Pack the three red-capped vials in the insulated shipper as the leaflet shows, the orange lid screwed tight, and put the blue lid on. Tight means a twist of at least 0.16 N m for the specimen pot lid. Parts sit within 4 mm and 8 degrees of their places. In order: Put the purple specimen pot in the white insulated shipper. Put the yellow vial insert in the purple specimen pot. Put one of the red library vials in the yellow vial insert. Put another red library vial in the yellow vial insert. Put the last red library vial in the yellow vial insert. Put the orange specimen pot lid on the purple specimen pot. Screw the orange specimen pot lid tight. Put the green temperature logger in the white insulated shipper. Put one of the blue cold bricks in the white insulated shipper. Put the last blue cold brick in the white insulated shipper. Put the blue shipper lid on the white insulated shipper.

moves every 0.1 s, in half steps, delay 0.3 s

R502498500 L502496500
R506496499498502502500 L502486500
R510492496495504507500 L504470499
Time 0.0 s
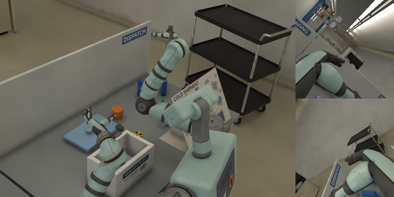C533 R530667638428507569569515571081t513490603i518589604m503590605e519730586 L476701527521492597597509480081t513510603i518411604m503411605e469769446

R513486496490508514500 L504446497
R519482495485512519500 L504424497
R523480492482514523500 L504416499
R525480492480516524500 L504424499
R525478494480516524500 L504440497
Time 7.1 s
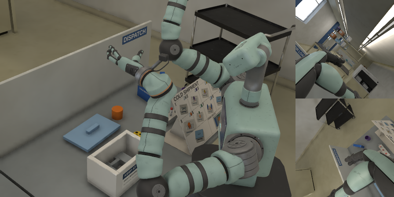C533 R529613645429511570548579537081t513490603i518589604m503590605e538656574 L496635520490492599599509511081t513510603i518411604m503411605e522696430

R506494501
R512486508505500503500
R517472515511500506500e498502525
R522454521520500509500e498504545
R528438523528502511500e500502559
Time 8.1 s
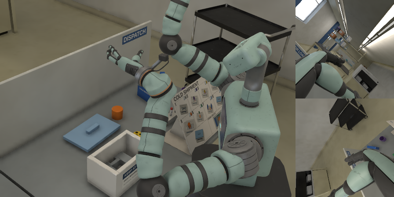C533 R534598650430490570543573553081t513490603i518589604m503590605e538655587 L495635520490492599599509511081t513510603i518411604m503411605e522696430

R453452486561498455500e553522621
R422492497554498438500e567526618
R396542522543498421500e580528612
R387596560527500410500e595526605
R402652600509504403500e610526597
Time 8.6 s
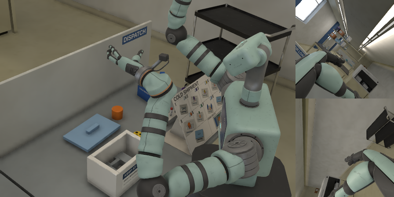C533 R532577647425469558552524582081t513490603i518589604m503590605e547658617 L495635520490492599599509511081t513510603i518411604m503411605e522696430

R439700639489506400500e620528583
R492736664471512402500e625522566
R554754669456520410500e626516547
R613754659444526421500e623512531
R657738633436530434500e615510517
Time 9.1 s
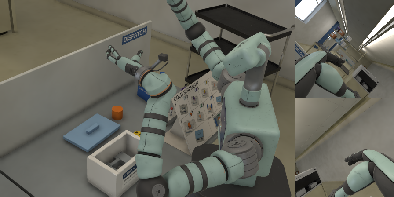C533 R504612668422527557547463580081t513490603i518589604m503590605e573665644 L495635520490492599599509511081t513510603i518411604m503411605e522696430

R685708596434534449500e604504504
R691676558439536462500
R680640530447536473500
R658606509454532480500e563504489
R625574496463526486500e547504490
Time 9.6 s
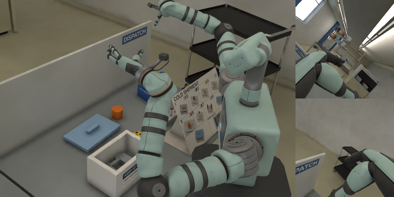C533 R537682708477590537543476587081t513490603i518589604m503590605e607668653 L495635521490492599599509511081t513510603i518411604m503411605e522696430

R588548491474520492500
R549524491487512496500
R517506495
hold
R500494498
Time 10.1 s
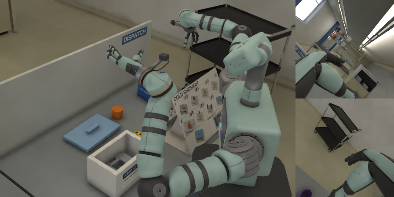C533 R577711711499600502564499577081t513490603i518589604m503590605e625668650 L496635521490492599599509511081t513510603i518411604m503411605e522696430

R502494498500500500500
R502498498t500502501i500498501m500497500
R502514498500502500500t500505501i500495501m500495500
R502532498500504500500m500495500
R501556496500508500500t500503501m500499500
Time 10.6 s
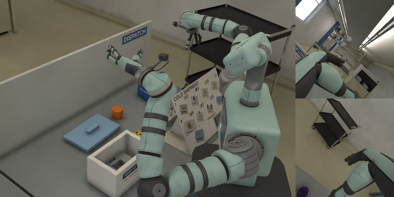C533 R579712711500600500566500576081t513490603i518589604m503590605e626668649 L495635521490492599599509511081t513510603i518411604m503411605e522696430

R501578496500512500500t500514502i500492502m500496501
R502588498500512500500t500501500i500499500m500498500
R502594498500512500500t500511501i500493501m500496500
R501596496500512500500t501521500i499486501m500492500
R503594495500512500500t500495499i500503499m500501500
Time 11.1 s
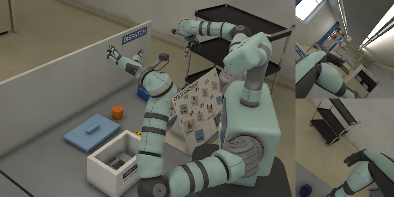C533 R579725710500600500570500571075t513496605i518583606m503585605e623668650 L495635520490492599599509511081t513510603i518411604m503411605e522696430

R504592497500512502500
R502588498500512502500
R501578496500512500500
R501564496500510500500
R502544498
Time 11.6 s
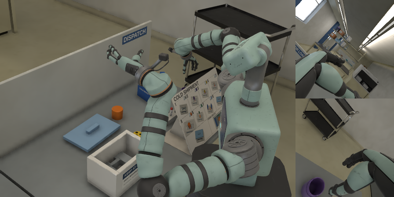C533 R579753710500600500578500563065t513503606i517579606m503581606e612674654 L495635521490492599599509511081t513510603i518411604m503411605e522696430

R502526498502504500500
R501510496
hold
hold
R502496498
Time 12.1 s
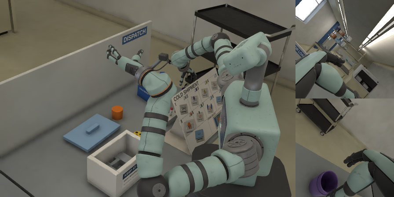C533 R579770710501600500583500556075t513496605i518583605m503583605e603681656 L495635521490492599599509511081t513510603i518411604m503411605e522696430

hold
hold
hold
R499494496
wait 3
R502510498500500502500t500505500i500495500m500496500
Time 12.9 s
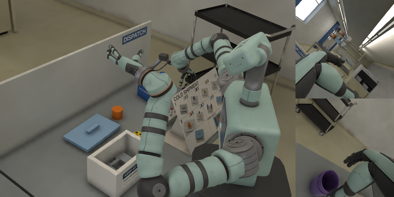C533 R579770710501600500583499556075t513495605i518583605m503583605e603681656 L495635521490492599599509511081t513510603i518411604m503411605e522696430

R502526498
R502536498m500495500e476520502
R502538498500498502500t500506501i500496501m500498500e476520502
R502536498t501524499i500484500m500492499e480522501
R502534498t500505500i500496500m500498500e482522499
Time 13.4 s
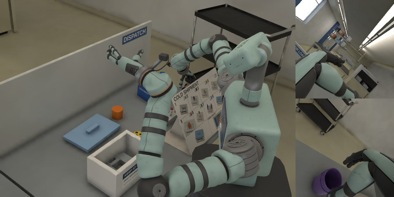C533 R579775710500600500583500556067t513500605i518578605m504580605e601683656 L495635520490492599599509511081t513510603i518411604m503411605e522696430

R502528498t500516498i500490499m500493499
R502520498t499489499i500508499m500503500
R504512497t499488499i500508499
Rt499487499m500504501
R502496498t500495499i500502500m500502500
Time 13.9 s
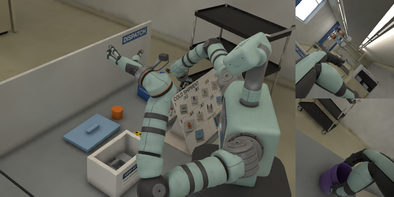C533 R579785710499600500582501557050t513510605i518572605m504574605e596689656 L495635520490492599599509511081t513510603i518411604m503411605e522696430

Rt500501500
Ri500498501
hold
Rt500506500i500494500m500495500
Ri500491500
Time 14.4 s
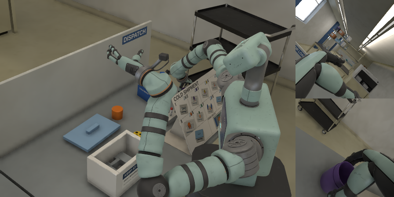C533 R579786710499600500582501557066t512500604i518579605m503578605e595690656 L495635521490492599599509511081t513510603i518411604m503411605e522696430

Rt500506500i500496500m500495500
Rt500506500i500495500m500495500
Rm500495500
Rt500505500m500499500
Rt501511500i500494500m500498500
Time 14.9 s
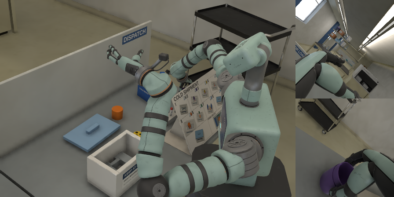C533 R579786710499600500582501557054t513506604i518571606m504573605e595690656 L495635521490492599599509511081t513510603i518411604m503411605e522696430

Rt501516499i500491499m500497499
R502492498m500496499
R502486498t501516498i499489499m500494499
R502482498
R502482498
R502486498
hold
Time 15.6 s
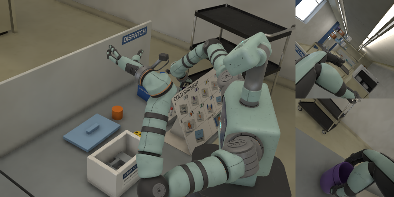C533 R579785710499600500582501557049t513509605i518570605m503571605e596689656 L495635521490492599599509511081t513510603i518411604m503411605e522696430

R502496498
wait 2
R502476498
R497454496
R486430492500496500500
R473414486500492500500
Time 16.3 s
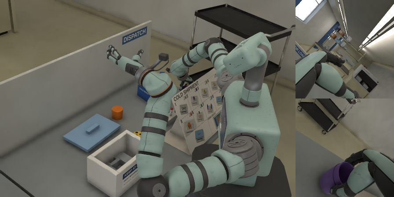C533 R579783710499600500582501557049t513509604i518570605m503571605e597688656 L495635521490492599599509511081t513510603i518411604m503411605e522696430

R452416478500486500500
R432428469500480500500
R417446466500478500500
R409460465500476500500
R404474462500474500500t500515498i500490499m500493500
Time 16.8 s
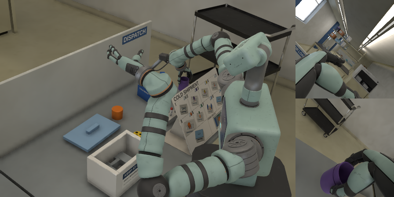C533 R572765707499600500579501562049t513509604i518570605m503571605e603679655 L496635520490492599599509511081t513510603i518411604m503411605e522696430

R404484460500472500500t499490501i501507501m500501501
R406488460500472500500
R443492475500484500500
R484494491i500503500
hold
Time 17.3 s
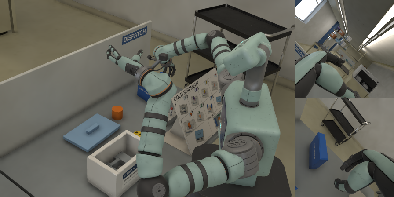C533 R547756697499600500561500579028t513523603i517560605m503565605e596678655 L495635521490492599599509511081t513510603i518411604m503411605e522696431

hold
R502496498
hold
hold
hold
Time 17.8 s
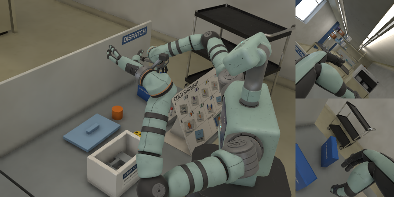C533 R539755694500600500556500583045t512511604i518568606m503568605e591679654 L495635521490492599599509511081t513510603i518411604m503411605e522696430

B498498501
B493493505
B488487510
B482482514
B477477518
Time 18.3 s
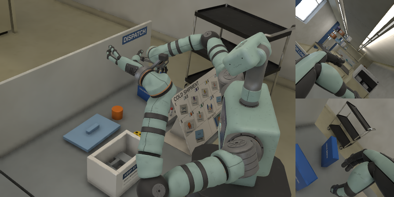C533 R539755694500600500556500583045t512510604i518568606m503568605e591679655 L495636520490492599599509511081t513510603i518411604m503411605e522696431

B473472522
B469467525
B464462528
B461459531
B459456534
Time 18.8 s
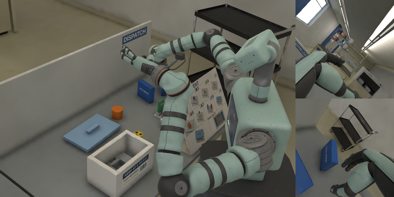C533 R541754699500600500551500586045t512510604i518568606m503568605e596679663 L508635523484492598598509517081t513510603i518411604m503411605e540696435

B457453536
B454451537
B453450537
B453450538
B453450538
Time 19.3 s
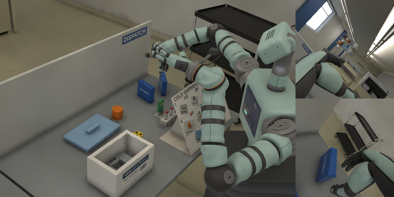C533 R543755710500600500539500592045t512510604i518568606m503568605e602679682 L533635532472492596595509529081t513510603i518411604m503411605e575696449

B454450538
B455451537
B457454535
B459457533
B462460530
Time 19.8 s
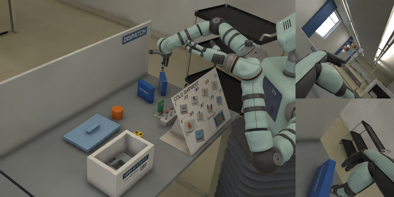C533 R545755725500600500525500597045t512510604i518568606m503568605e607679705 L561635547458492590590509543081t513510603i518411604m503411605e615696471

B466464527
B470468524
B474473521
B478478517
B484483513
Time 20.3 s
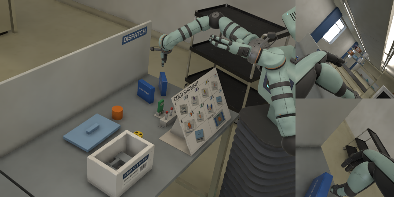C533 R545755737500600499513501599045t512510604i518568606m503568605e608679724 L582635563447492584584509554081t513510603i518411604m503411605e646697493

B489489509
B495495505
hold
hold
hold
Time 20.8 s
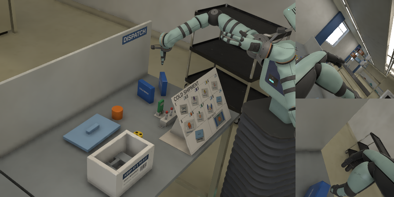C533 R544755743500600499507501600045t512510604i518568606m503568605e608679734 L592635571442492581581509559081t513510603i518411604m503411605e660697505

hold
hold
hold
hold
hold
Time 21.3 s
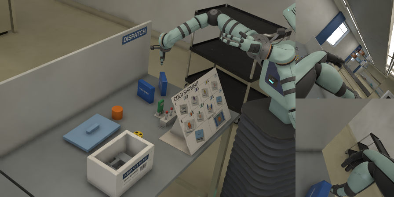C533 R543755742500600500507500600045t512510604i518568606m503568605e608679734 L592636570442492581580509559081t513510603i518411604m503411605e660696506

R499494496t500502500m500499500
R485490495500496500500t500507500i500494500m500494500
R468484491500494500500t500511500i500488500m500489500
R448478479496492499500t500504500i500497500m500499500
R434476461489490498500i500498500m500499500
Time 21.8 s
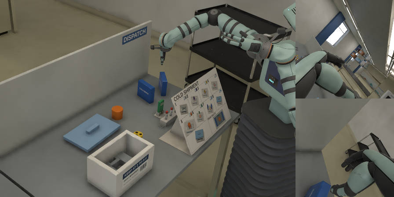C533 R543755742500600500507500600045t512511604i518568606m503568605e608679734 L592635570442492581580509559081t513510603i518411604m503411605e660696506

R449482438483492497500t500503500i500496500m500496500
R474490421477498496500m500495500
R502498416473504495500t500504500m500496500
R523504421471508495500t500504499i500496499m500498499
R534508425473508495500t500501500i500500499m500499500
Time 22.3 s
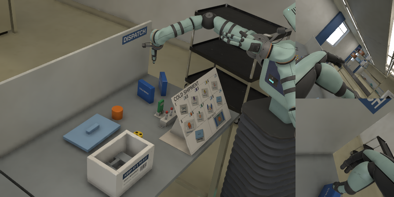C533 R529751733503600492500508600031t512518604i518561606m503561605e599682726 L592635571442492581580509559081t513510603i518411604m503411605e660696506

R540512428472510493500
R542514428472512493500
R540514426472512493500
R540514424472510491500
R542516426470510491500
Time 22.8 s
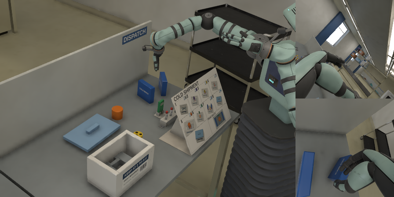C533 R535753711507594466507534594022t513522604i518556605m503557605e599682725 L592635571442492581580509559081t513510603i518411604m503411605e660696506

R542516428470510493500
R542514428472512493500
R542514428472512493500
R542516428472510493500
R542516426472510491500e500508500
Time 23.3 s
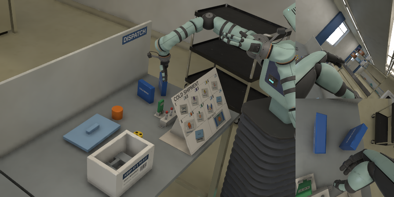C533 R545758689509581442519556581023t513521604i518557605m503557605e600683727 L592635570442492581580509559081t513510603i518411604m503411605e660696506

R542516426472510491500e498508498
R542516426472510493500
R544516425470510493500
R544516427470512493500
R542516428472512493500
